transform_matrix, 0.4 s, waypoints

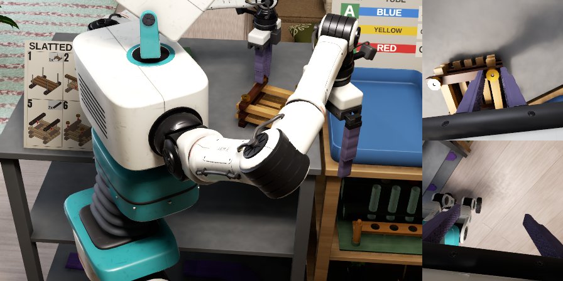R 294 -329 1186, 0 0 -100, 0 -100 0, 128. L 552 335 918, 0 0 -100, 82 58 0, 33. Base. Camera -392 -1202 2033, 36 71 -60, 89 -45 0
right matrix: 1.000 -0.001 0.000 0.294 -0.001 -1.000 0.000 -0.329 0.000 0.000 -1.000 1.186; gripper: 0.128
left matrix: -0.576 0.817 0.001 0.552 0.817 0.576 -0.001 0.335 -0.002 0.000 -1.000 0.918; gripper: 0.033
base: 0.000 0.000 0.000

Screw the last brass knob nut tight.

right matrix: 1.000 -0.001 0.001 0.294 -0.001 -1.000 0.000 -0.328 0.001 0.000 -1.000 1.186
left matrix: -0.574 0.819 0.001 0.552 0.819 0.574 -0.001 0.335 -0.002 0.000 -1.000 0.919; gripper: 0.000
